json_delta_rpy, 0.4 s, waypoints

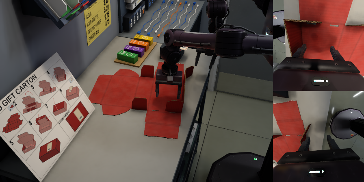R 324 -219 92, 14 -3 -99, -97 22 -14, 60. L 520 -59 40, 0 0 -100, 97 -23 0, 84. Base. Camera 727 1039 891, -5 -80 -60, -100 6 -1

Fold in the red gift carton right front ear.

{"right": {"position": {"x": -1.2, "y": -0.2, "z": -58.7}}, "left": {"position": {"x": -3.1, "y": -0.2, "z": -32.4}}}
